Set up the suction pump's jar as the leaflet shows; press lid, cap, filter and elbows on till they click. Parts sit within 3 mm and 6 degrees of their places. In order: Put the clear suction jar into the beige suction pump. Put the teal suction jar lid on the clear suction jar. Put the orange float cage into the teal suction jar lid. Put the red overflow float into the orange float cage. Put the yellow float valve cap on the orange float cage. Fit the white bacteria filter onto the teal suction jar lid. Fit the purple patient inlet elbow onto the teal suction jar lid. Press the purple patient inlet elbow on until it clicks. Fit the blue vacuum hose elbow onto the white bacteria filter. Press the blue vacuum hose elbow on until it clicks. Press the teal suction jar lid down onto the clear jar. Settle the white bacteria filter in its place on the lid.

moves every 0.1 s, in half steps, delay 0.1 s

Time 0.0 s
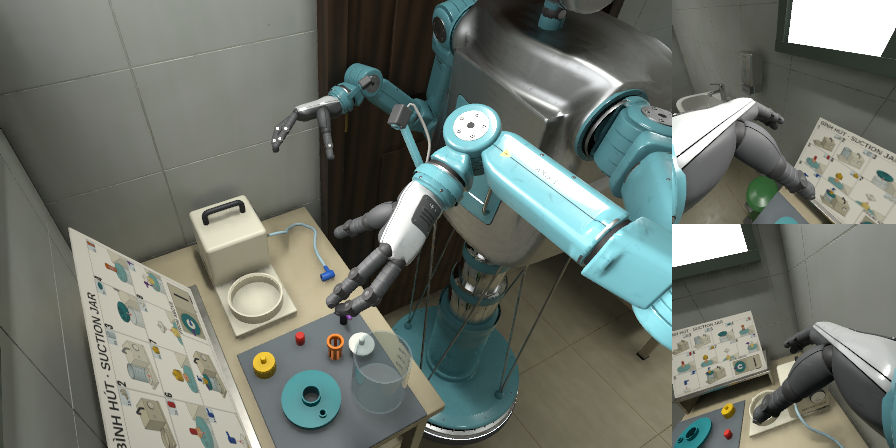C545 R485648457485554417401486509096t515488623i521606624m504606625e569669522 L504609344425566500504504600096t515512623i521394624m504394625e590589317

hold
Lt500501499i500498499
Lt500508497i500491496m500495498
Lt499515492i500485491m500486492
Lt500520488i500478485m500483489
Lt499517487m500485488
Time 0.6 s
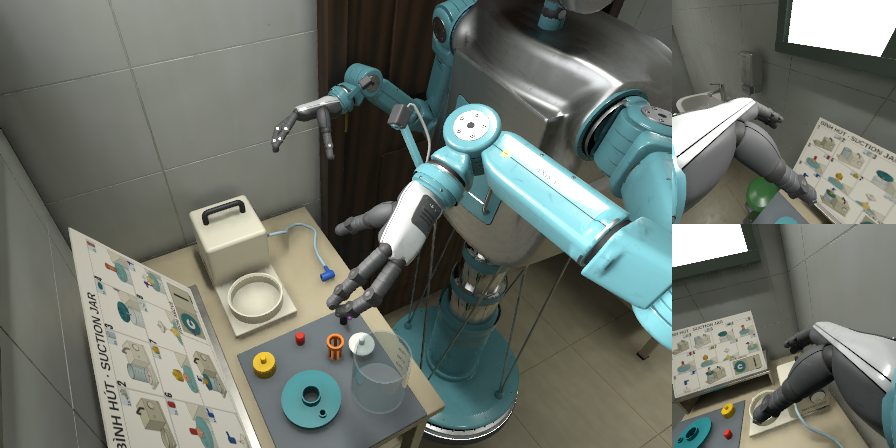C545 R485648457485554417401486509096t515488623i521606624m504606625e569669522 L504609344425566500504504600096t515519620i521389622m504389623e590589317

Lt500511490i500489490m500491492
Li500495494m500492493
hold
hold
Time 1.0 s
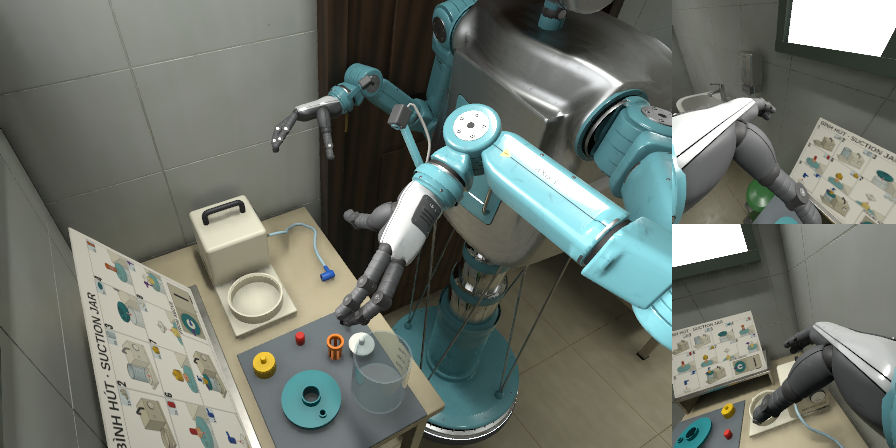C545 R485648457485554417401486509096t515488623i521606624m504606625e569669522 L504609344425566500504504600096t515536607i521371609m504373611e590589317

R497508486t500506501i500494501m500494500
R493520465499502497500t500511501i500489501m500488500e492504488
R488532441498504495500t500511501i500488501m500488500e482502490
R484540426498504495500t500512500i500488500m500488500e479504478
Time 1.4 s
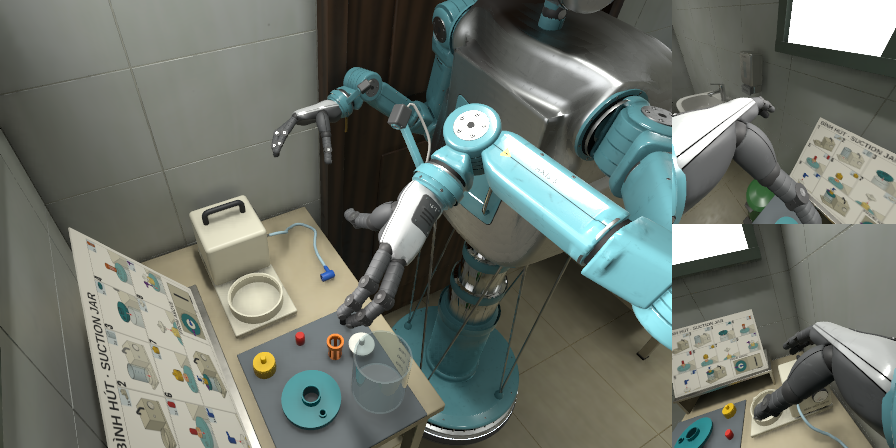C545 R484650454485554417401487509091t515494624i521599626m504601625e569670520 L504609344425566500504504600096t515536607i521371607m504370608e590589317

R483546417497504497500t500512500i500489500m500488500e476506470
R482548414495504496500t500512500i500489500m500488500e468506473
R482548414496504494500t500513500i500489500m500488500e462504473
R482546414498504495500t500511500i500489500m500488500e459500469
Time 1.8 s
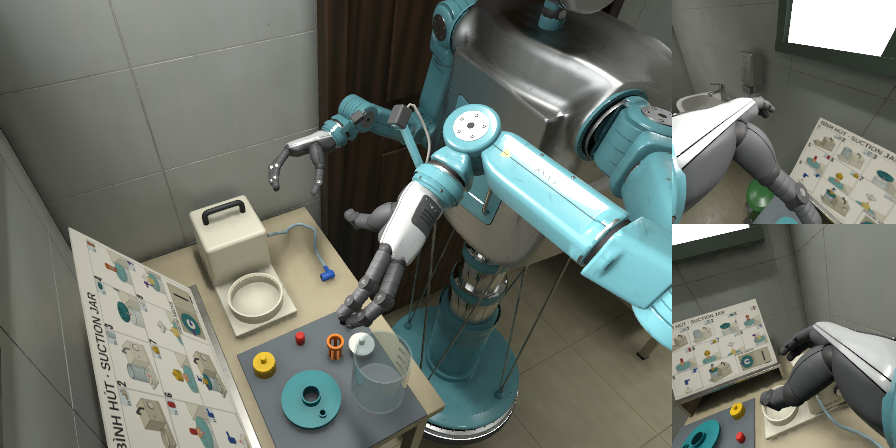C545 R481660436485552416401491512062t515508624i521585626m504585625e563671515 L504609343425566500504504600096t515536607i521371607m504370608e590589317

R484546415498506495500t500510500i500488500m500488500e456498466
R484548415496506494500t500509500i500494500m500495500e455498463
R484548415496504494500t500502500i500495500m500495500e455496459
R483546417498504495500t500503500e452492455
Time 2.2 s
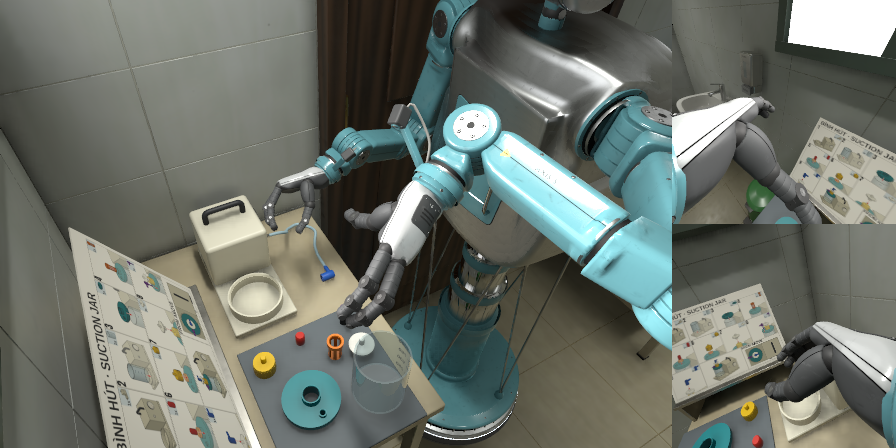C545 R477670418484551416401495516036t515521625i521571626m504572625e554671508 L504609344425566500504504600096t515536607i521371607m504370608e590589317

R484540426498504495500t500502499i500496499m500498499e455488459
R487534440498504495500t501512498i500492498m500496499e460488466
R492522462t500502500i500498500m500499500e473490477
Rt500507499i500496500m500497500
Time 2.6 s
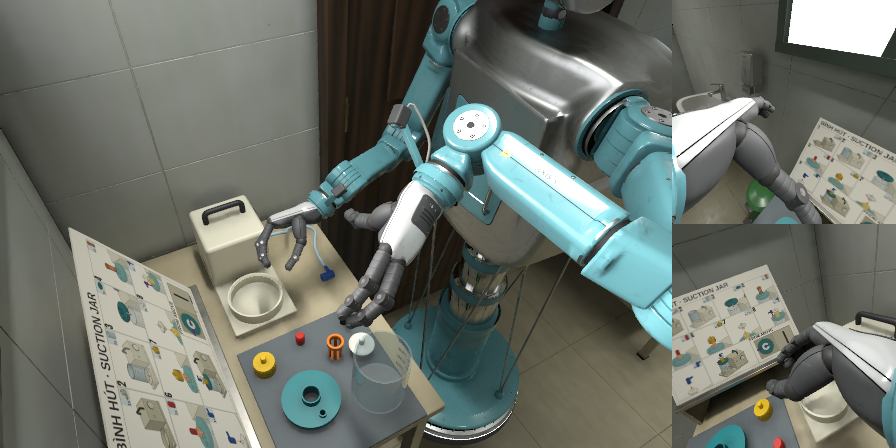C545 R474679402483550415402500519028t515525624i521567625m504569625e544669499 L504609343425566500504504600096t515536607i521371607m504370608e590589317

R499500497t499496501i500505501m500502501
hold
Rt500495501
hold
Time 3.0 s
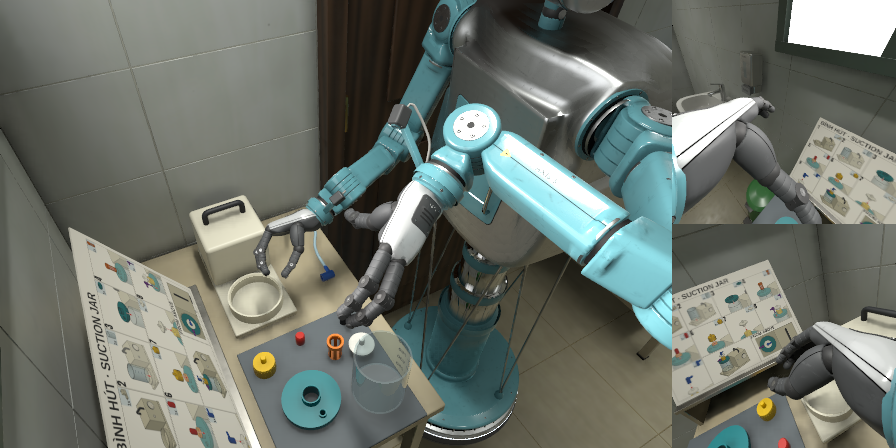C545 R473680400483550415402500519026t515527624i521568625m504569625e543668497 L504609344425566500504504600096t515536607i521371607m504370608e590589317

L499502502500502500500
L497506507501504498500
L495512511503506497500e496514500
L494516515504508495500e493518501
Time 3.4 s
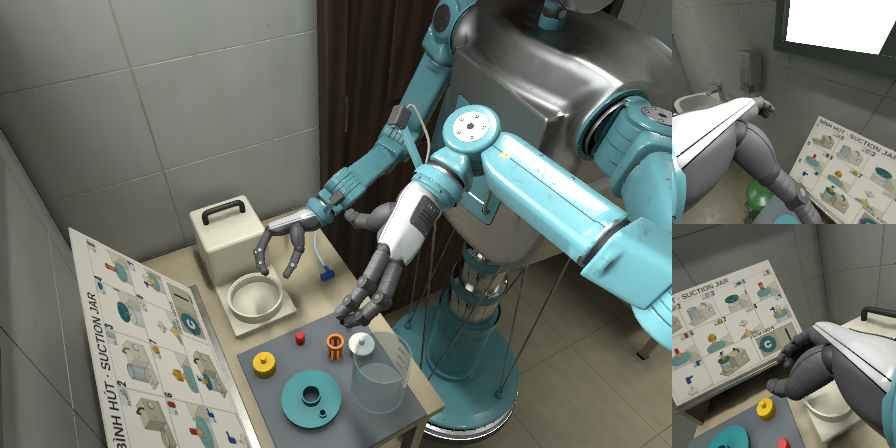C545 R473680400483550415402500519030t515524624i521570625m504570626e543668497 L504610345425566502506503600096t515536607i521371607m504370608e590589317

L492522518504512495500e496522500
L492524525506514496500e496524500
L492528529507516494500e496530498
L491532531509518493500e495532502
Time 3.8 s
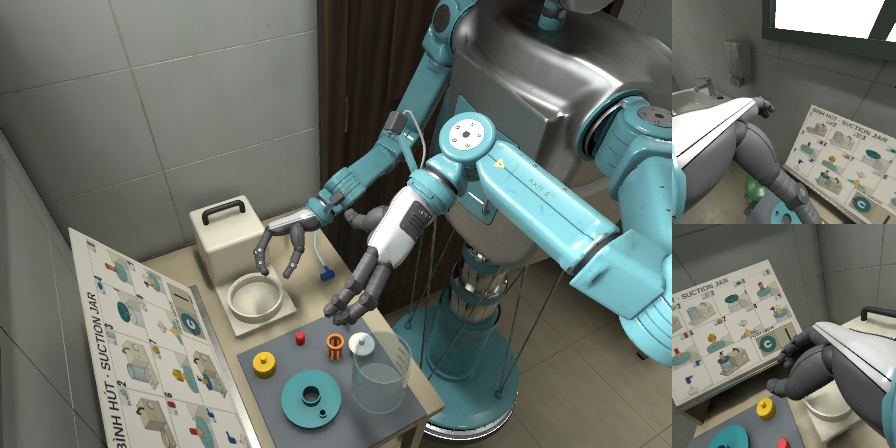C545 R473680400483550415402500519030t515524624i521570625m504570626e543668497 L502615349428569511515499599096t515536607i521371607m504370608e589594317

L492536534509518493500e495538502
L493536536511520494500e496542505
L494538539511522494500e501546503
L496538540513522495500e502550505
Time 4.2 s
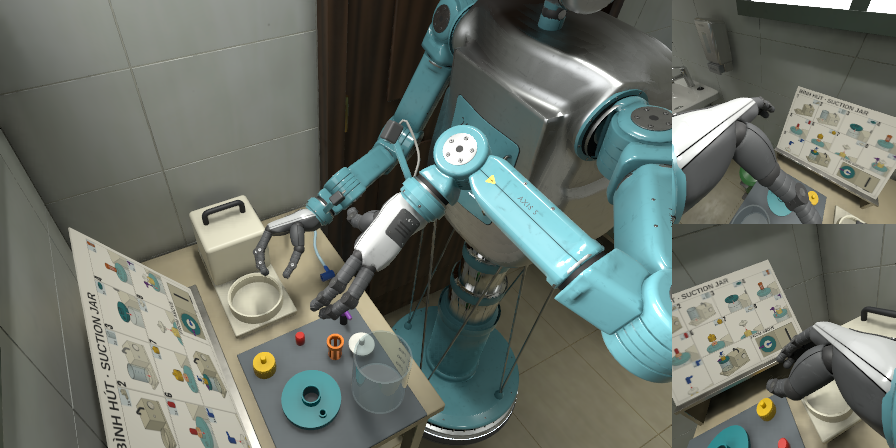C545 R473680400483550415402500519030t515524624i521570625m504570626e543668497 L501623357435571526528491595096t515536607i521371607m504370608e588602317

L499538539512524497500e506552507
L499538537514524497500e512556507
L502538536516522498500e515560511
L503538534515522500500e519562512
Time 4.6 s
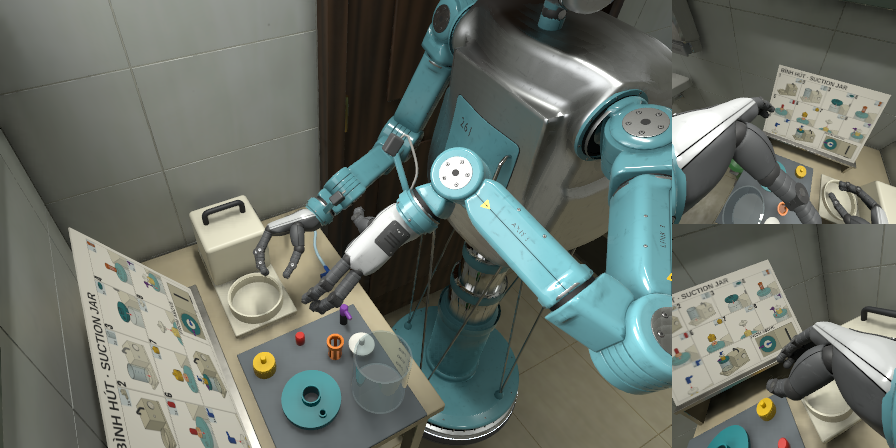C545 R473680400483550415402500519030t515524624i521570625m504570626e543668497 L501631366443569544544480588096t515536607i521371607m504370608e589613318

L505536528514520502500e525562513
L508536523516518503500e530562515
L512534518515516504500e538562518
L512534512515514506500e543560521
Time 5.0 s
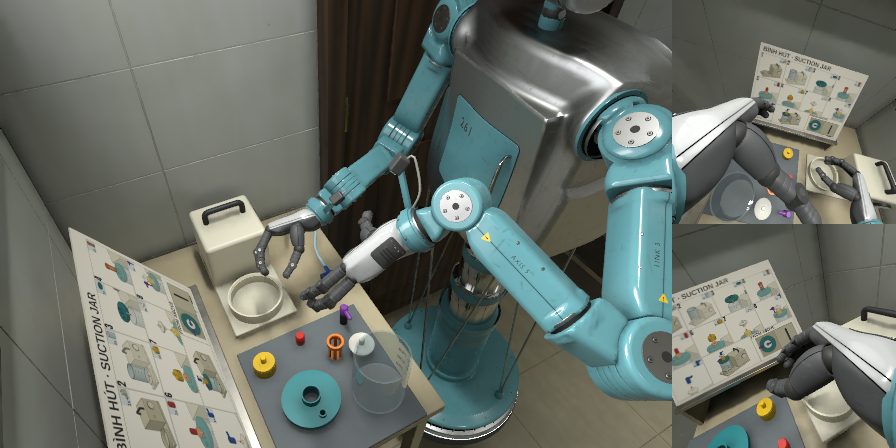C545 R473680400483550415402500519030t515524624i521570625m504570626e543668497 L502638373450563560556471578096t515536607i521371607m504370608e594626321

L515534504515512506500e549556523
L518534494512508507500e554554525
L521534487509504508500e558550527
L525536482509502508500e564544528
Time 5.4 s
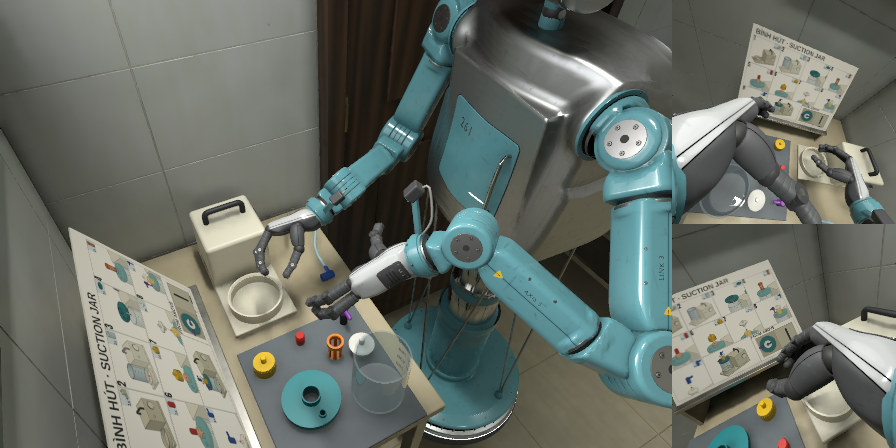C545 R473680400483550415402500519030t515524624i521570625m504570626e543668498 L506645373452554569564468570096t515536607i521371607m504370608e604638326

L528538475508500508500e568538529
L531538468503498508500e572530531
L536540461499496506500e574524531
L541540459498494506500e575518532
